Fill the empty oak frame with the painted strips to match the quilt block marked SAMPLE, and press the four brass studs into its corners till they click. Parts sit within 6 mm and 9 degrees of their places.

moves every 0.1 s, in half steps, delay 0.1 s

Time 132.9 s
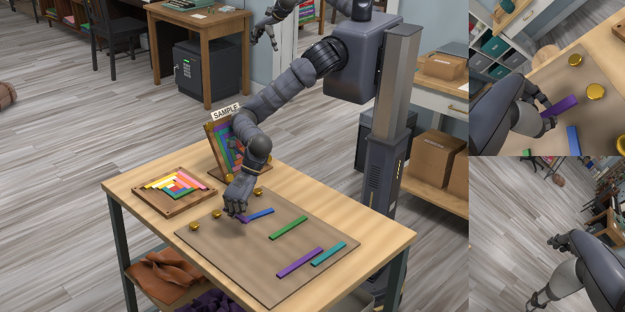C530 R530664744500600500424500566096t515488623i521606624m504606625r487607622l472604602e595618795 L499732555505600506569492572005t515468624i516438625m506456568r490459561l479460555e507697643

L502498498t501495499i501505499m499500500
Lt501494499i501506499m500500498r500500499l500500499
Lr500499498
R500494500 L500494500i500505499m500500498l500500498
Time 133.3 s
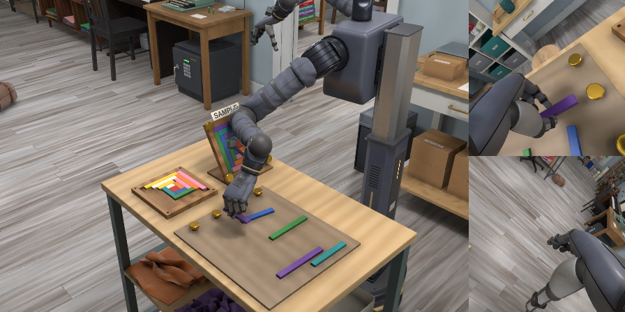C530 R531664744500600500424500566096t515488623i521606624m504606625r487607622l472604602e595618795 L499732555506600506569492572005t515468625i516439625m506456568r490459561l479460555e506697644

R500480500e500482500 L502480500t500496499i500504499l500500499e500482500
R500464500e500464500 L502464500t500497499i500503499m500500501e500464500
R502454500e500456500 L500454500i500502499r500501501l501500501e500456500
R502454500e500456500 L500454500t500498499m500500502r500501502l501500502e500458500
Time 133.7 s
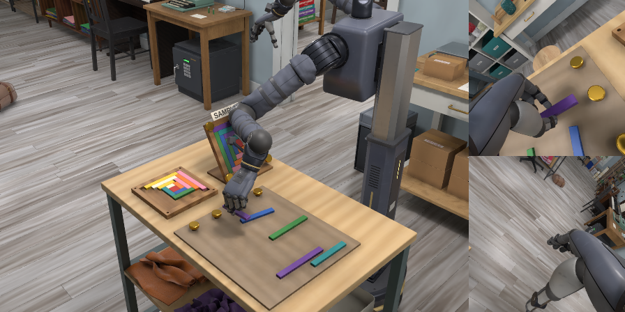C530 R530660744500600500424500565096t515488623i521606624m504606625r487607622l472604602e595613795 L499728555506600506569492572005t515468625i515439625m506456567r490458560l478460554e506693643

R500462500e500460500 L500462500m500500502r500501502e500460500
R500478500e498472500 L500476500i500502500m500500502r500500502l500501502e502470500
Lt501495499i501504499
Lt501494499i501506499m500500499r500500499l500500499
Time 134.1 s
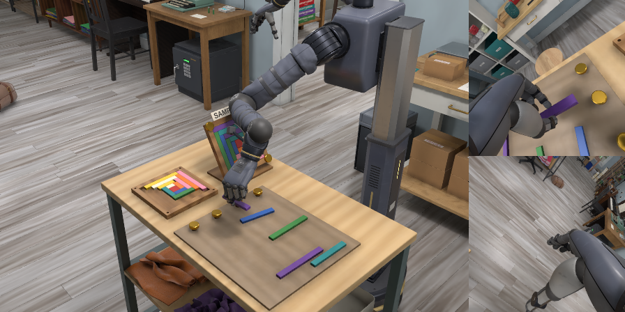C530 R531651744500600500424500566096t515488623i521606624m504606625r487607622l472604602e595605795 L499719555506600506569492572006t515468624i515438625m507456570r490459562l479460557e506684644

R500500502 Lt500496499i500505499m500500498
Lt500497499i500503499
Lt500498499
L500498500i500502499m500500501
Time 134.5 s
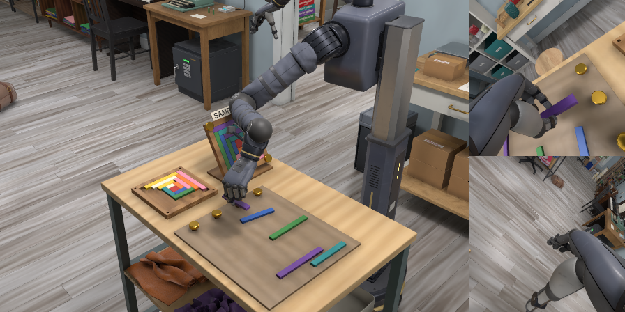C530 R530652744500600500424500565096t515488623i521606624m504606625r487607622l472604602e595605795 L499720555506600506569492572005t515468624i515439625m507456569r490459561l478460555e506684644

L494494496500502500500t500498500r500500501l501500501
L486484488t501495499i501505499e504504484
L476472483500504500500t500494499m500500499r500499499l500500499e511510472
R500498498 L464460477502508500500m500500498e515510462
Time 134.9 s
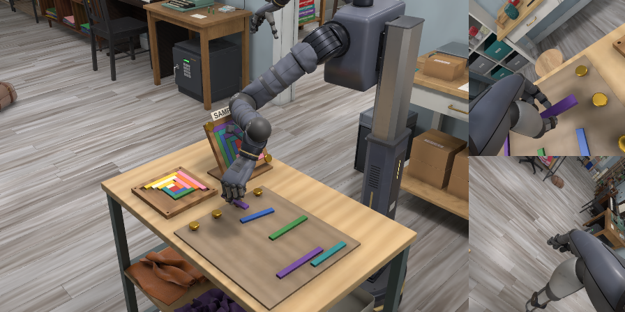C530 R531652744500600500424500565096t515488623i521606624m504606625r487607622l472604602e595605795 L498718554506600506570492571006t515468624i515439625m507456569r490459562l479460556e506684642

L451452475502510498500t500496499i500504499e517508452
L442448479502512498500t500497499i500503499e521508446
L432450491502514498500i500502499m500500501l501500501e527512445
R502500502 L426458502502512498500t500498499m500500502r500501501e535514445
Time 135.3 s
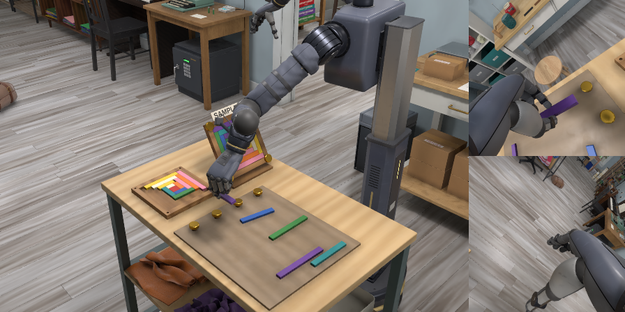C530 R530651744500600500424500565096t515488623i521606624m504606625r487607622l472604602e595605795 L487708549508600506575490566005t515468624i515439625m507456568r490458561l478460555e510686632

L428472509502510500500r500501502e539516445
L436486515502508500500t501496499i501505499l500500501e545518447
R500500500 L444498523504504498500t501494499m500500499r500500499l500500499e549518449
L453510527i501506499m500500498e555516449
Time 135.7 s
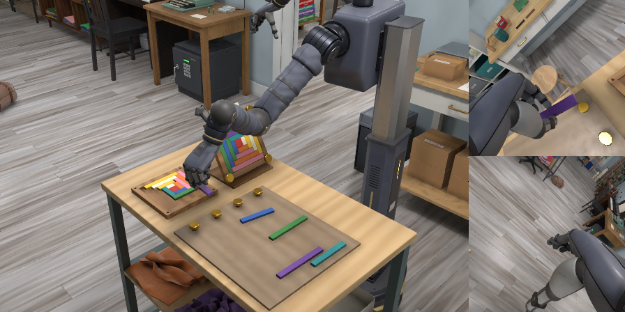C530 R531652744500600500424500565096t515488623i521606624m504606625r487607622l472604602e595605795 L472702550510599507579488559006t515468624i516439625m507456570r490459562l479460556e519690620

L461522531502500500500r500499498l500499498e559516451
L471532535502498500500t500496499i500505499e561514453
L481538536504496500500i500503499e563510453
L489542536504496500500t500497500l500500501e563504455
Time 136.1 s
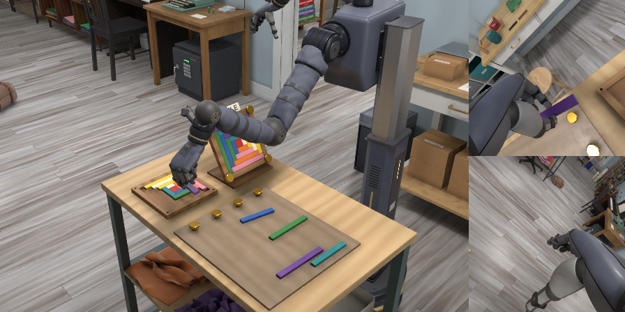C530 R530652744500600500424500566096t515488623i521606624m504606625r487607622l472604602e595605795 L463706557513599508579485559005t515468624i516439626m507456568r490459560l478459554e531693609

L497544536502496500500t500498500i500502499m500500501r500500501e561500457
L503540536502494500500m499500502r500501502l501501502e559494457
L505536536504494500500m499500502e551488459
L507530534504496500500i500501500m500500502r500501502l500501502e543482463
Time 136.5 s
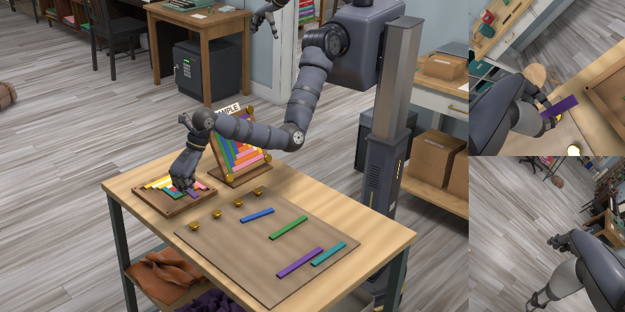C530 R530652744500600500424500565096t515488623i521606624m504606625r487607622l472604602e595605795 L462715565514598510577483562006t515468625i515438625m507456569r490459561l479460555e545693599

L509526532502496500500m500500502e537480467
L511520530502496498500t500498499l500500501e529480471
L509516526r500500501e521482476
L506512520502498500500m500500501e518486482
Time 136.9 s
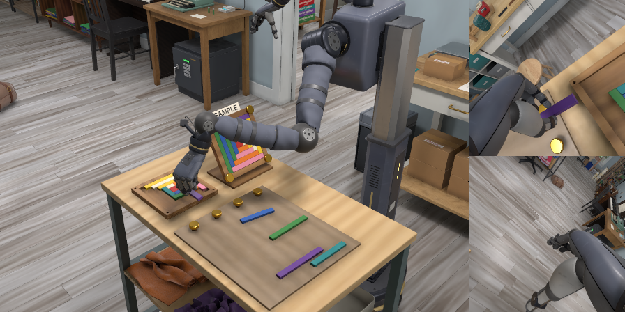C530 R531652744500600500424500566096t515488623i521606624m504606625r487607622l472604602e595605795 L464722573515598512574481564006t515468625i515437626m506457571r490460563l478461557e554688590

L506510514e512490488
L504504508l500500501e506494494
L502502504
Lt500499500
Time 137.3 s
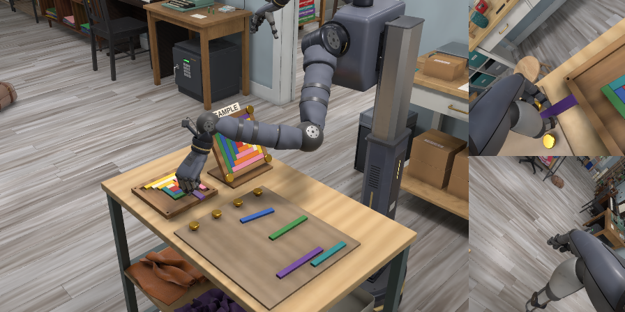C530 R531651744500600500424500565096t515488623i521606624m504606625r487607622l472604602e595605795 L465723575515598513574480565006t515468624i515438626m506457572r491460564l479461558e556686589

hold
hold
Lm500500501
hold
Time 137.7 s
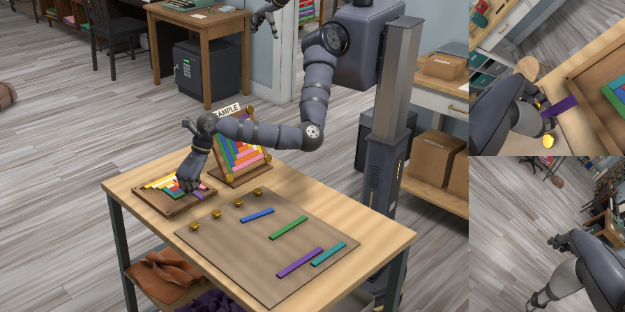C530 R531652744500600500424500565096t515488623i521606624m504606625r487607622l472604602e595605795 L465724575515598513574480565006t515468625i515438626m506457572r491460564l478461558e556686589

L502498498
hold
L502500498
hold
hold
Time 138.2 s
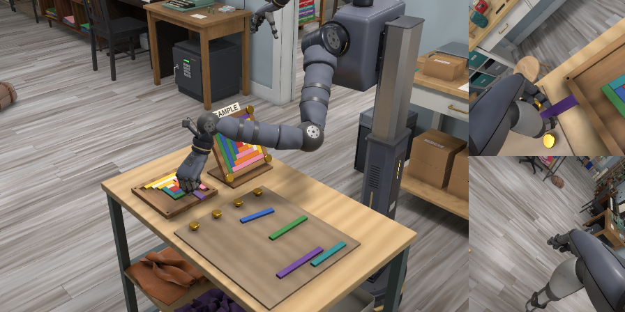C530 R531652744500600500424500565096t515488623i521606624m504606625r487607622l472604602e595605795 L465724575515598513574480565006t515468625i515438626m506457573r491460564l478461558e556686589

L498500504
L482502518
L461504537
L441508555
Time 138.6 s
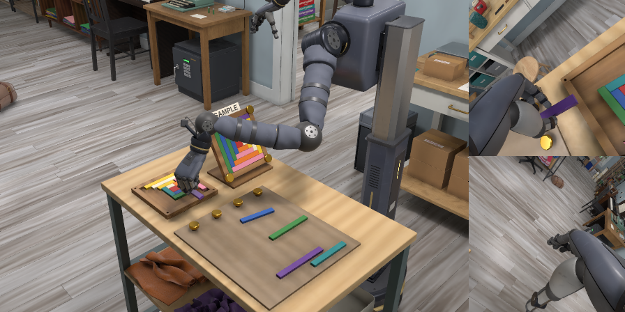C530 R531651744500600500424500565096t515488623i521606624m504606625r487607622l472604602e595605795 L463724578515598513574480565006t515468625i515438626m506457573r491460564l478461558e554686589

L429510563
L423516566
L423522562500498500500
L431536551
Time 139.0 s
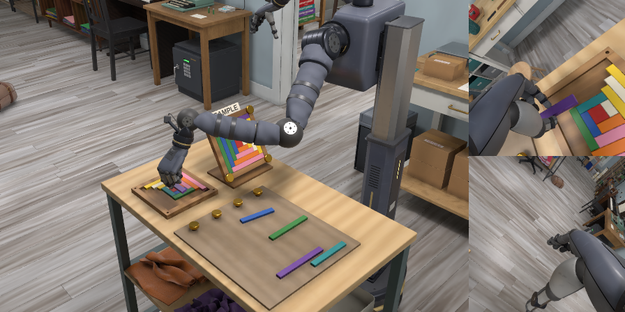C530 R530652744500600500424500566096t515488623i521606624m504606625r487607622l472604602e595605795 L447727591515598513574480565006t515468625i515438626m506457573r491460564l478461558e541685594

L441548541
L465554527e469502527
L486548512
L500528502
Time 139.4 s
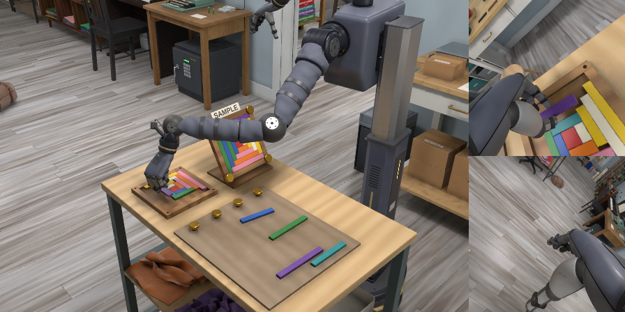C530 R530652744500600500424500565096t515488623i521606624m504606625r487607622l472604602e595605795 L436739599515598513573480565006t515468625i515438626m506457573r491460564l478461558e528685602

L502508500
hold
L500500502
L500502502i500501500
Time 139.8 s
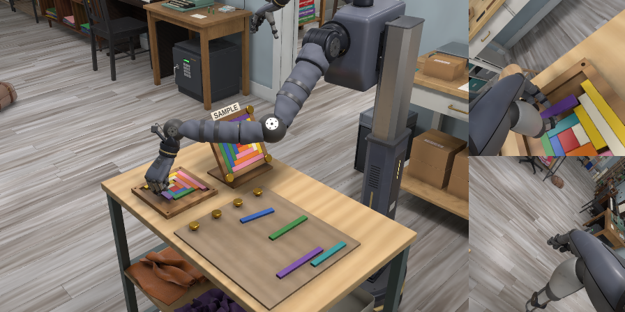C530 R531651744500600500424500565096t515488623i521606624m504606625r487607622l472604602e595605795 L437740599515598513573480565006t515468625i515438626m506457573r491460564l478461558e528685603

L500506500500498500500t500499500
L500510498500496500500t500501500i500499500
L500508498t500503500i500498500
Lt500504500i500496500
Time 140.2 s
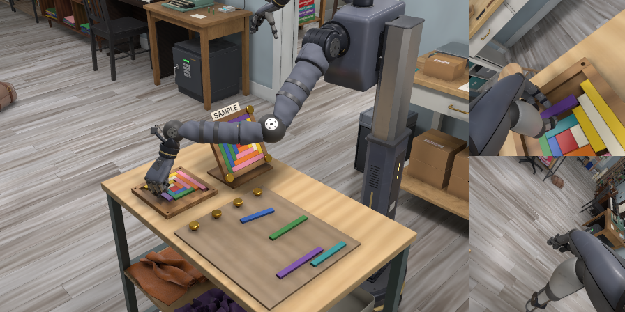C530 R531652744500600500424500565096t515488623i521606624m504606625r487607622l472604602e595605795 L436742599515598514572480566007t515469625i515437626m506457573r491460564l478461558e528686603

Lt500507500i500493500r500500501
L502500502t500506500m500500501l500500501
L512500508r500500502
L522500516
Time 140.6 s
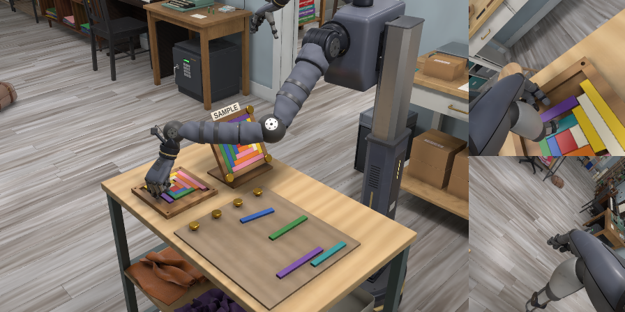C530 R530652744500600500424500566096t515488623i521606624m504606625r487607622l472604602e595605795 L437742599515598514572480566017t515476625i515430626m506457573r491460565l478461559e528686603

L520500516
L512500510
L500498502
L496494496
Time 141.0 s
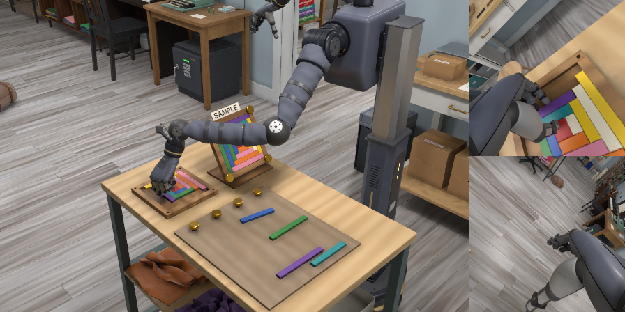C530 R531651744500600500424500566096t515488623i521606624m504606625r487607622l472604602e595605795 L440742602514598513572480566019t515477625i515429626m506457574r491460566l478461559e532688602

L500468494500504500500m500500501
L510444492500510500500
L538446481498526502500
L563462471498546504500
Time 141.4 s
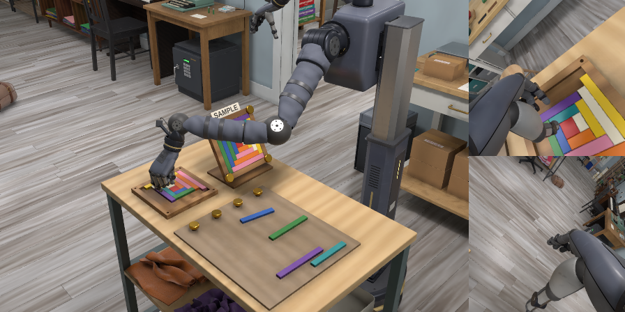C530 R530652744500600500424500566096t515488623i521606624m504606625r487607622l472604602e595605795 L441734600515598512576481562019t515477625i515429626m506457574r491460566l478461559e532686600

L579480464498554504500
L583492460498556506500
L583500462498556506500
L583502464498554506500
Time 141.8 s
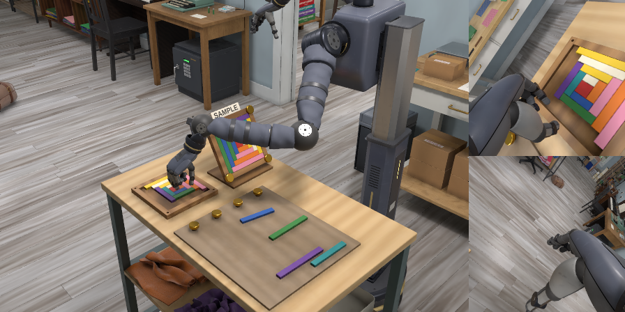C530 R531651744500600500424500565096t515488623i521606624m504606625r487607622l472604602e595605795 L458730592514599504595485527019t515477625i515429626m506457574r491460566l478461559e552685589

L583502464500554506500
L585502462500556506500
L587502460500556506500
L587502462502556506500e570492499
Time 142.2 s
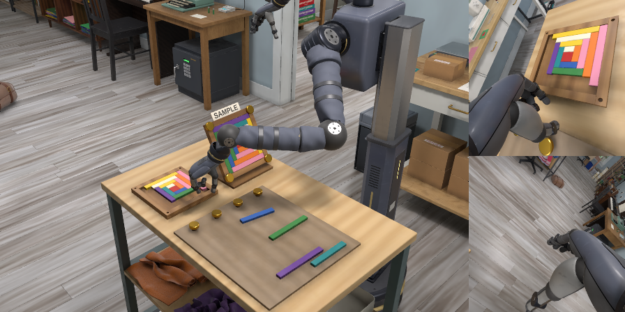C530 R531652744500600500424500566096t515488623i521606624m504606625r487607622l472604602e595605795 L477731584510599498599490486019t515477625i515429626m506457574r491460566l478461559e572683584

L585502466502556504500e558506511
L585504468502556504500e548506511
L585504470504556504500e536510515
L587506470504556504500e528504511
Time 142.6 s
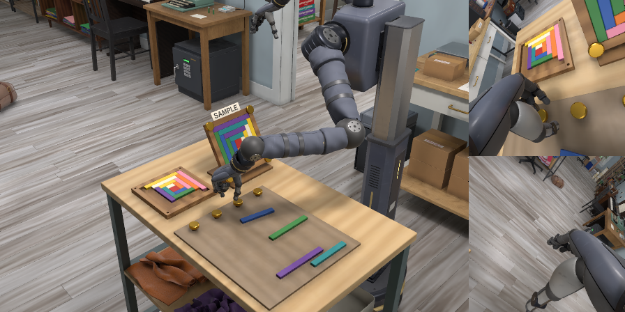C530 R531652744500600500424500565096t515488623i521606624m504606625r487607622l472604602e595605795 L496731576505600497585494447019t515477625i515429626m506457574r491460566l478461559e586682585

L585512470504556504500e522496504
L581518470504554504500e510504506
L558534479504544502500e494512506
L530544491504530500500
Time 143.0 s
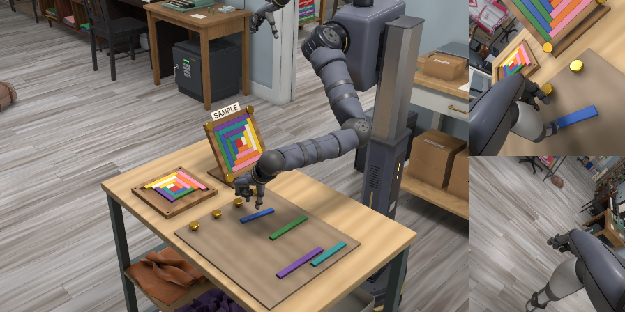C530 R531651744500600500424500565096t515488623i521606624m504606625r487607622l472604602e595605795 L514735569500600499555500416019t515477625i515429626m506457574r491460566l478461559e591684588

L510532498502516498500
hold
hold
L502498500
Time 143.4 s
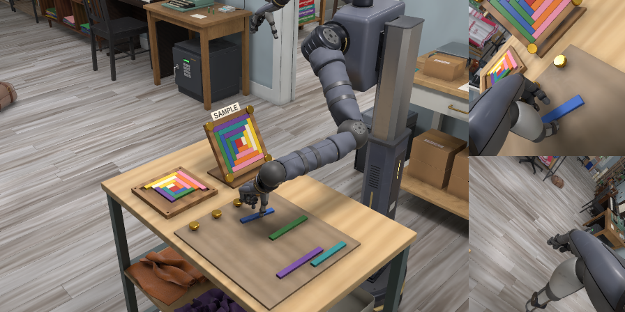C530 R530652744500600500424500565096t515488623i521606624m504606625r487607622l472604602e595605795 L516740569500600500549500413019t515477625i515429626m506457574r491460566l478461559e589684588

L502502500t501495500i500505500
L500514500t501494500i500506500
L500524500t500494500i500506500
L500520498t500497500
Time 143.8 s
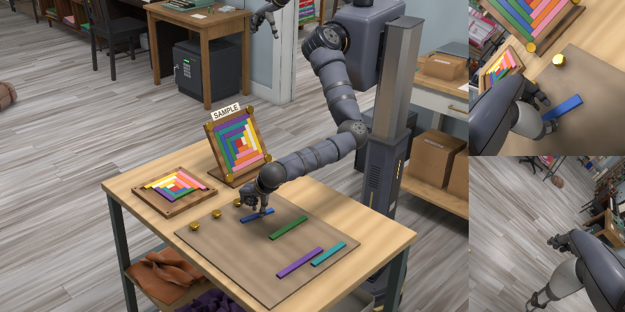C530 R531651744500600500424500566096t515488623i521606624m504606625r487607622l472604602e595605795 L516741569500600500549500413012t515472625i515434626m506457574r491460566l478461559e589685588

L500512500t500495499i500506499m500500499r500500499
Lt500498500i500502500m499500500r499500500
Lt500496499i500505499m500500499
L502504498t500495499i501506498m500500497r500500497l501500498
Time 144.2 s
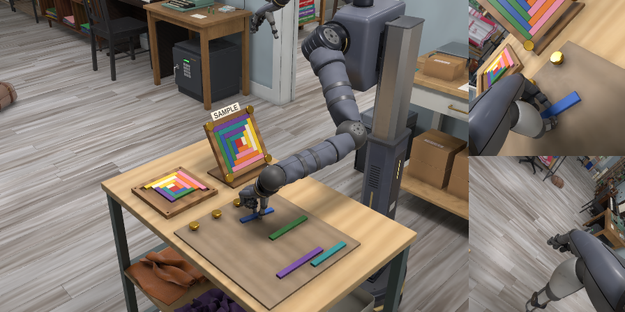C530 R531651744500600500424500566096t515488623i521606624m504606625r487607622l472604602e595605795 L516743569500600500549500413006t515469624i515438626m506457574r490460566l478461559e588686588

Lt500496499
Li501505499m500500497r500500497l501500497
L500498498t500495499i501506499m500500497r500499497
L496472498m500500497l500500498
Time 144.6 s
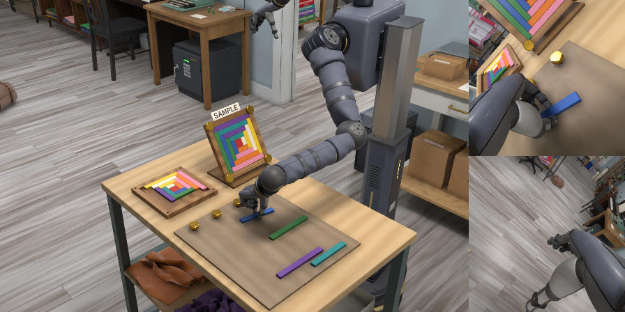C530 R531652744500600500424500566096t515488623i521606624m504606625r487607622l472604602e595605795 L516743569500600500549500413005t515468624i516439625m506456571r490460562l479460556e588686588

L484444500500498502500t500499500i500502500m500500497r500499498l500499498
L448446507504494504500t500499500i499500500m499500500r500500501l500499500
L410462512508492504500i500501500m500500502r500500502l500500502
L386482520508492504500m500500503r500500503
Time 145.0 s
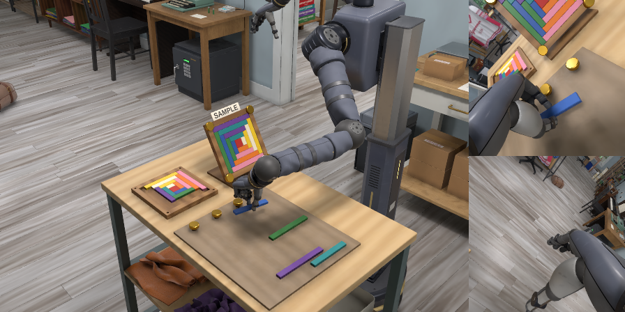C530 R531651744500600500424500565096t515488623i521606624m504606625r487607622l472604602e595605795 L508734570498600502551503414006t515469625i515439626m506456568r490459561l479460555e586684586

L383494528508490504500m500500503l500501502
L389496540508488506500
L395494550506490508500r500500501
L403494560506490508500t501499499m500500501
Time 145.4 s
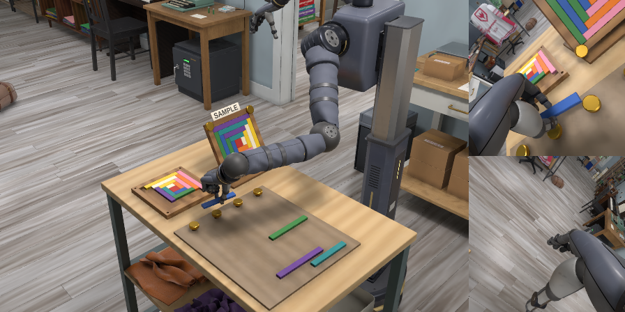C530 R530652744500600500424500565096t515488623i521606624m504606625r487607622l472604602e595605795 L483732577495600508557510419006t515469625i516438626m506456572r490459563l478461558e568685586

L405496570506490506500
L414506576508490506500
L425518572508490508500
L455536545504492506500
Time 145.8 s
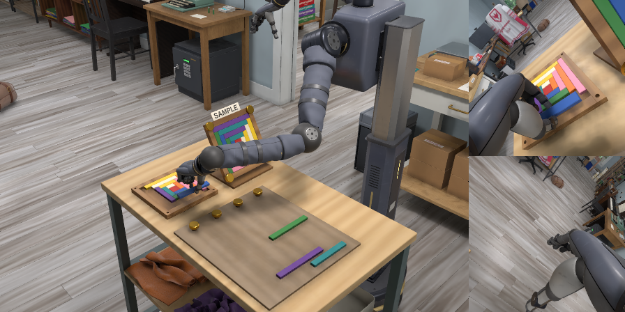C530 R530652744500600500424500566096t515488623i521606624m504606625r487607622l472604602e595605795 L463733593490599513562517424007t516469624i516439626m506456572r490459564l478461558e554688591

L484546518502494504500
L500534504
L502512502
L500502502
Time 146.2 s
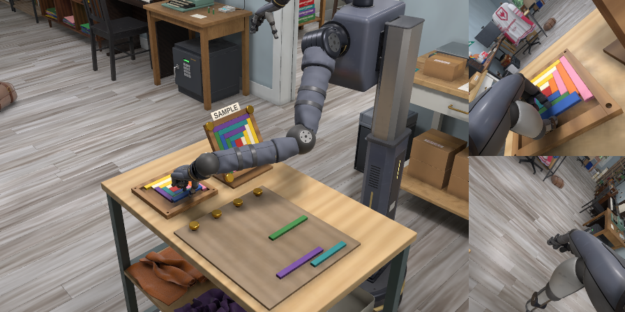C530 R531651744500600500424500565096t515488623i521606624m504606625r487607622l472604602e595605795 L458740597487598514565519426007t516469624i516439626m506456572r490459564l478461558e551692596

hold
hold
hold
L500504498502502500500t500499500i500501500
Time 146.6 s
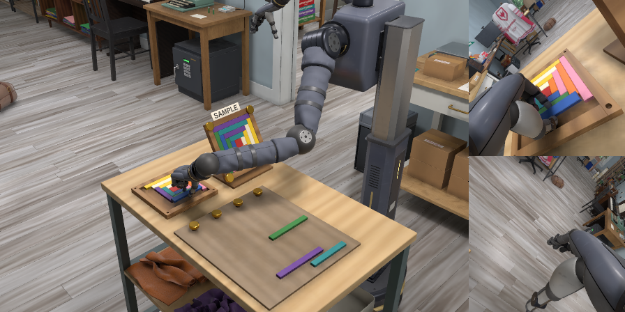C530 R530652744500600500424500565096t515488623i521606624m504606625r487607622l472604602e595605795 L458740597487598514565519426007t516469624i516439626m506456572r490459564l478461558e551693596

L500510496502504502500t499500500i500501500
L500508498t500502500i500498500
R500500500 L502504500t500503500i500497500
Lt500504500i499496500
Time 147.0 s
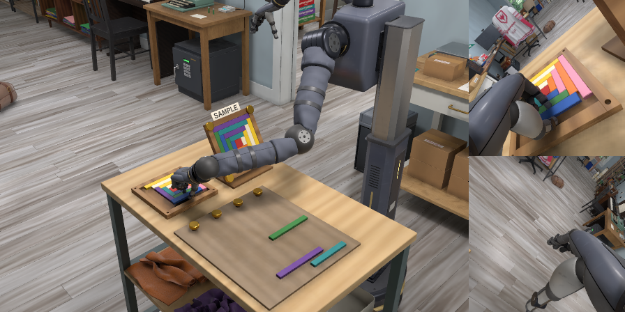C530 R530652744500600500424500566096t515488623i521606624m504606625r487607622l472604602e595605795 L458742597487598516563521425008t515470624i516438626m506456573r490459564l478461558e550693596

Li499496500
L498500504
L494500508t501504501
L494500508
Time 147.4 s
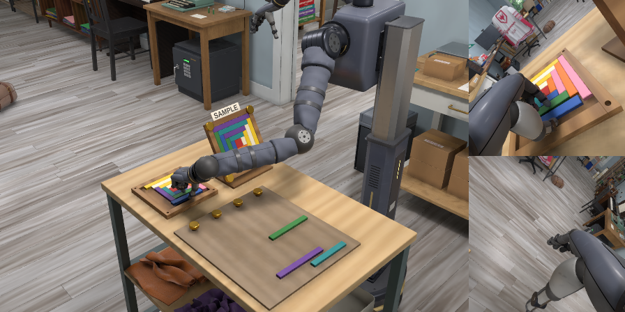C530 R531652744500600500424500566096t515488623i521606624m504606625r487607622l472604602e595605795 L457742598487598516563520425013t515474624i515434626m506456573r490459564l478461558e550693597

L496500506t501500500i500499500r500500501l500500501
Lt500498500
L500498500
L502496498
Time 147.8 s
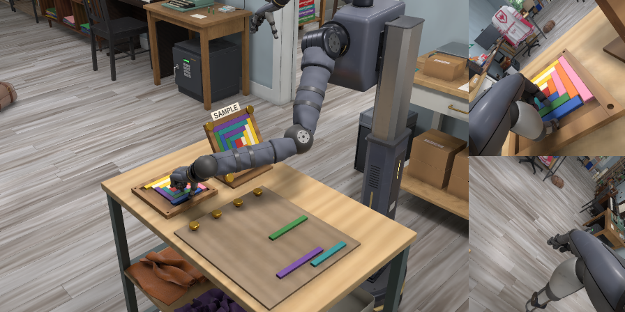C530 R531652744500600500424500565096t515488623i521606624m504606625r487607622l472604602e595605795 L457742598487598515563520425014t516474625i515433626m506456573r490459565l478461559e549693597

L504492496
L508468490500496498500m500500501
L514444480500488498500t499500500r500501501
L529446457498468498500i500500499m500500501l501500501
